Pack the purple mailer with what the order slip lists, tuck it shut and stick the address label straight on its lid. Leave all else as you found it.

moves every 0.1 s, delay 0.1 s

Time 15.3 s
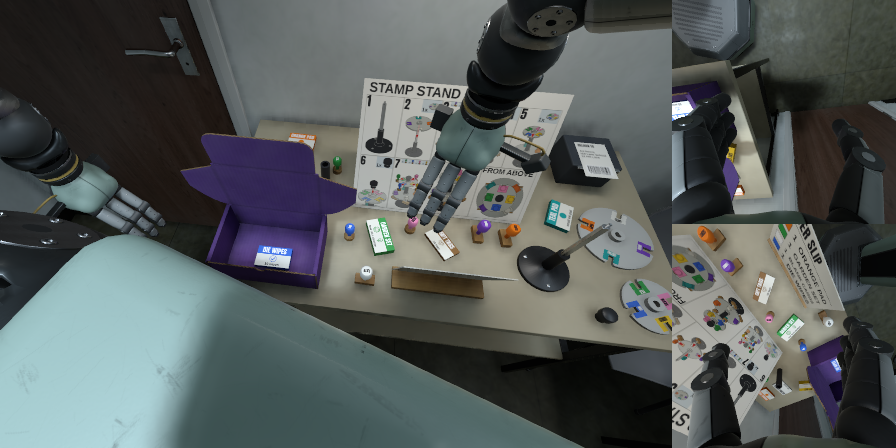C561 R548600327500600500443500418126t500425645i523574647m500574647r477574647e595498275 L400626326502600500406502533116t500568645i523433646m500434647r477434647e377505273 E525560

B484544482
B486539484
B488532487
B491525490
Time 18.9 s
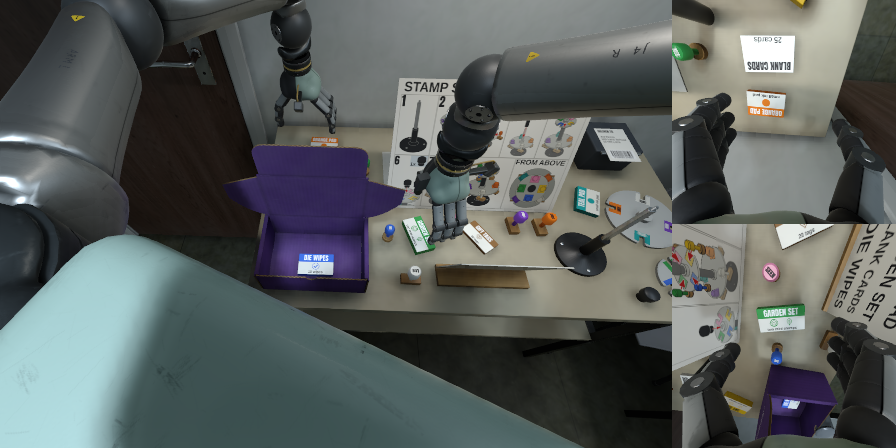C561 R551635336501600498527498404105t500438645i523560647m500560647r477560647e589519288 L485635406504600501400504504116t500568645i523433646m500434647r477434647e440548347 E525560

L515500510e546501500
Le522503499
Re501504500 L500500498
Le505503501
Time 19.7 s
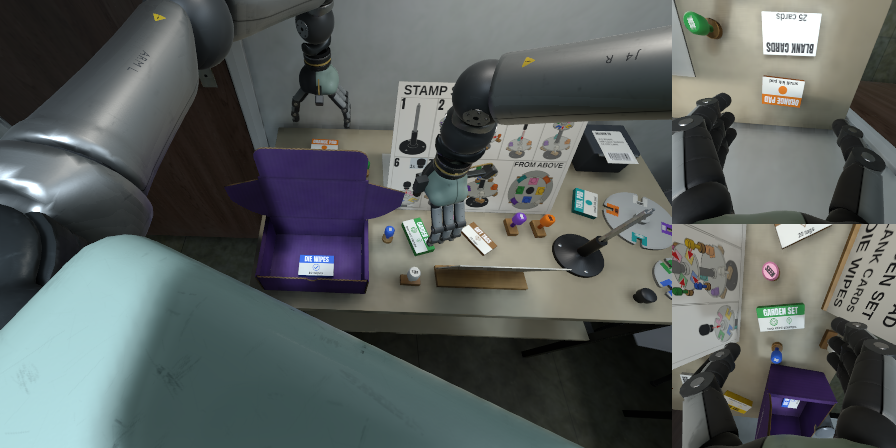C561 R551637336501600498527498404105t500438645i523560647m500560647r477561647e589520289 L493637412503600500400503502116t500568645i523433646m500434647r477434647e458548348 E525560

hold
R501498499 L499499496
hold
hold
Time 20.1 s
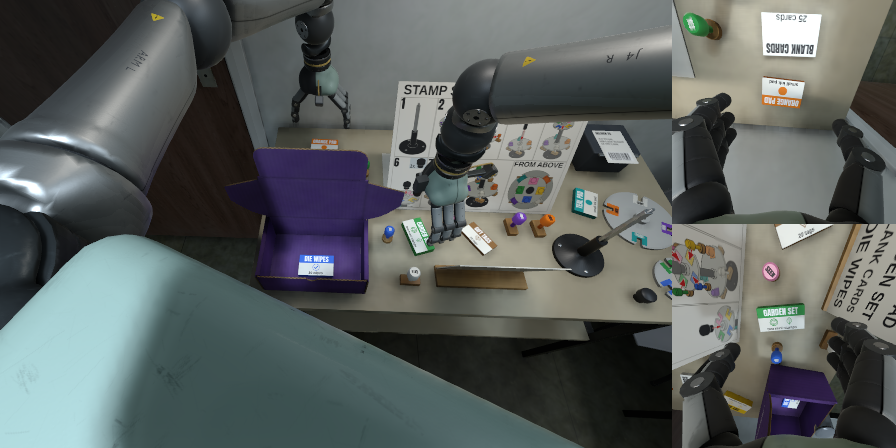C561 R551637336501600498527498404105t500438645i523560647m500560647r477561647e589520288 L492637411503600500400503502116t500568645i523433646m500434647r477434647e458548348 E525560

R500501499 L500500497i500501500
R500510499 L501509496500501501500t500497500i500505500m500504500r500504500
R499520499 L502519495t500493500i500508500m500507500r500507500
R499530500e500533506 L503529495500502500500t500490500i500510500m500510500r500510500e512518499
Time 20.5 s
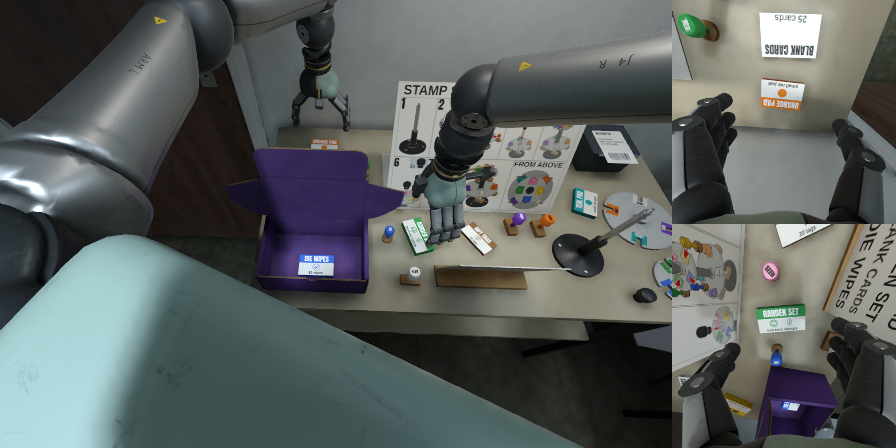C561 R551640337501600498527498404105t500438645i523561647m500561647r477561647e589521289 L493640411502600500400502503113t500566645i523436646m500436647r477436647e458549348 E525560

R500536499499501500500e502539507 L503534496500502500500t500491500i500506500m500505500r500505500e514521498
R500535499e499536507 L502533496i500505500m500505500r500505500
R500531499e502534505 L502529497500501500500t500504500i500502500m500501500r500501500
R500525498 L500523497t500500501i500504500m500503500r500504500
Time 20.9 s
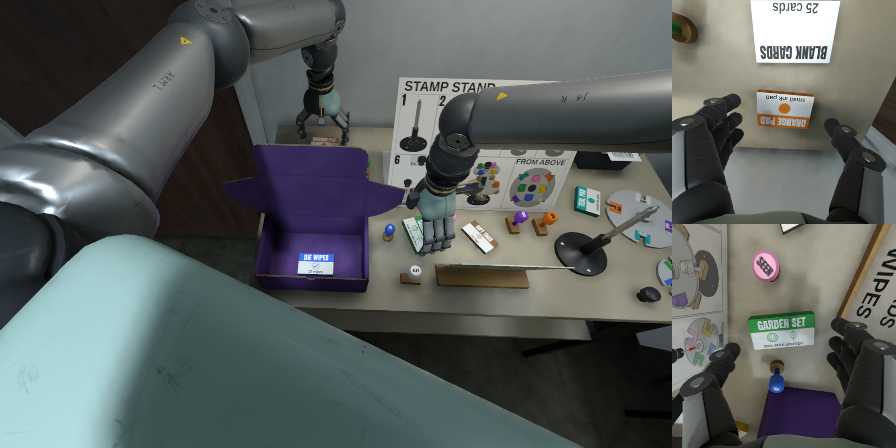C561 R551653337501600497526497404105t500438645i523561647m500561647r477561647e589533292 L494653410502600499400502505096t500557645i523444646m500444647r477443647e462555347 E525560

R501519498 L500517496t500502499i500501500r500502500
R500513498 L500512497t500496499r500502500
R500509498 L499509497i500501500r500501500
R500505499 L500504497t500493501i500503501m500504501r500504501
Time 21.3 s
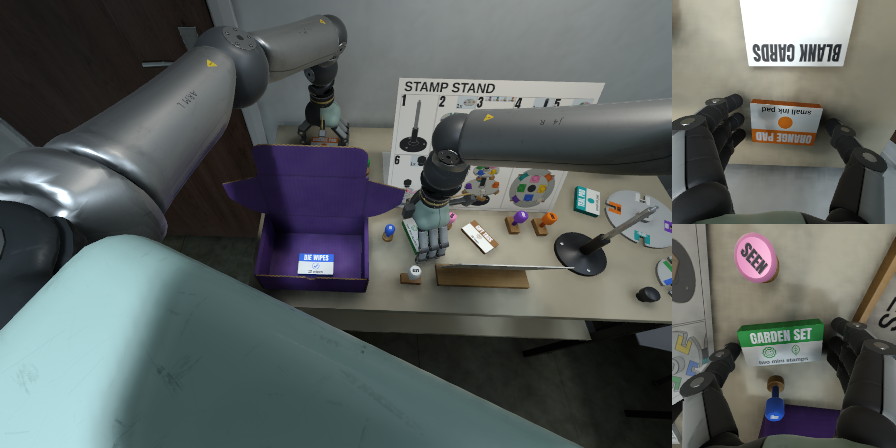C561 R550661337501600498526497404105t500438645i523561647m500561647r477561647e589542293 L494660411502600499400502506095t500558645i523446646m500446646r477446646e467562345 E525560

Lt500493501i500504501
Li500503501
Lt500495500i500502500m500502500r500502500
Rt500502500i500498500m500498500r500498500 Li500504500m500503500r500503500
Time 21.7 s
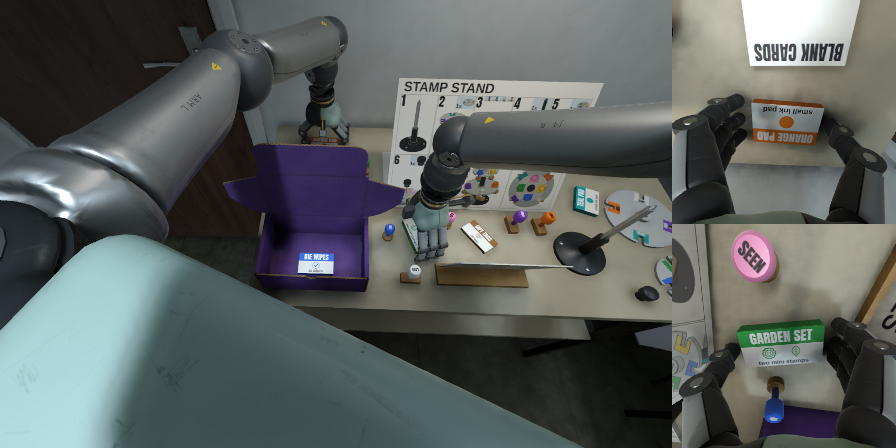C560 R550661338500600499526499404105t500438645i523561647m500561647r477561647e589543294 L494660411502600500400502506092t500556645i523448647m500447647r477447647e469562346 E525560

R501500499499500500500t500506500i500495500m500495500r500495500 L498502497t500492500i500506500m500505500r500505500
R501498499 L498500497t500490500i500508500m500507500r500507500
Ri500495500m500495500r500495500 L498499496t500490500i500507500
Ri500495500m500495500r500495500 Lt500491500i500507500m500506500r500507500
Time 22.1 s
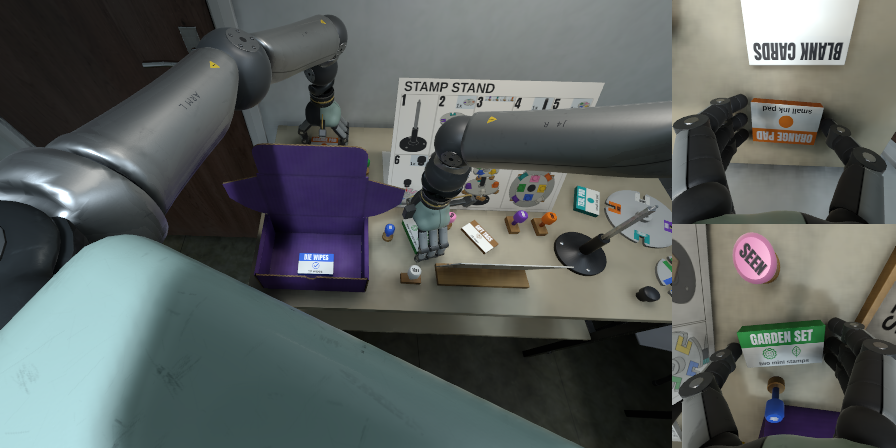C561 R551661337500600499527499404097t500441644i523556647m500556647r477557647e590542293 L494660411502600500400502506083t500551645i523452647m500450647r477450647e468562345 E525560

Ri500495500m500495500r500495500 Lt500492500i500506500m500506500r500506500
Rt500503500i500495500m500495500r500495500 Lt500493500i500506500r500506500
Rt500503500i500495500m500495500r500495500 Lt500492500i500507500m500505500r500505500
R500499499t500504500i500495500m500495500r500495500 Lt500492500i500508500m500505500r500506500
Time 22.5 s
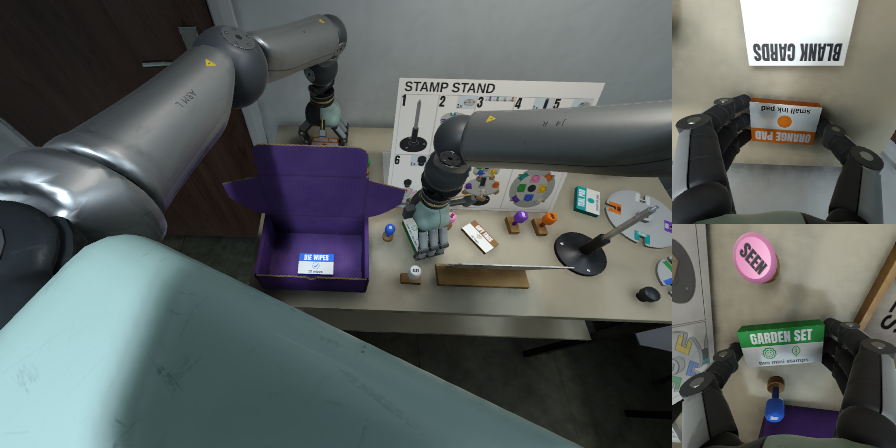C561 R551661337500600498526498404089t500444645i523550646m500551646r477551646e590542293 L494660411502600500400502506075t500547645i523455647m500455646r477455646e467562345 E525560

Rt500500501i500495500m500495500r500495500 Lt500491500i500508500m500506500
R500498499t500501500i500499500m500499500r500499500 L499498497t500490500i500509500m500506500r500506500
R501490499t500505500i500499500m500499500r500499500 L499489497r500506500
R501480499t500511500i500498500m500498500r500498500 L499476496
R502468498t500513500i500495500m500495500r500495500 L499460494
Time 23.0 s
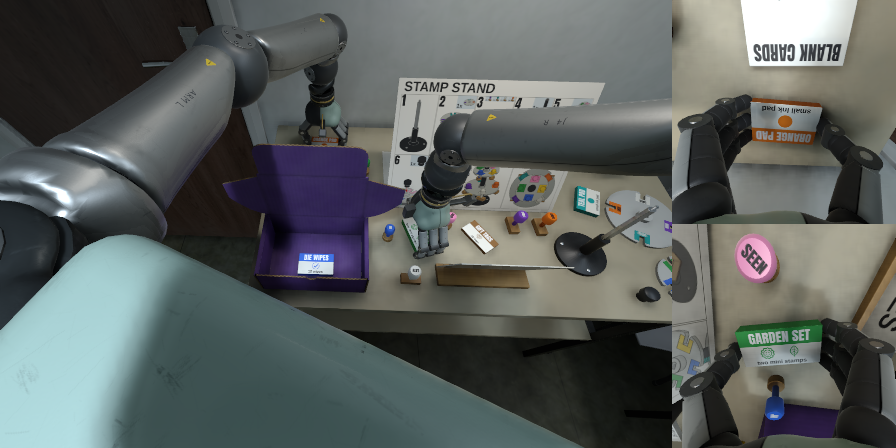C561 R551659337500600498526498404088t500443645i523549646m500549646r477549646e590541292 L494659410502600499400502506073t500547645i523457647m500456647r477456647e466561345 E525560

R502459497t500511501 L499449489
R504453496t500513501i500492500m500492500r500492500 L500440481e470456504
R506452494500501500500t500512501 L501439472500499500500e469446499
R507450493500505500500 L501438465e472445494
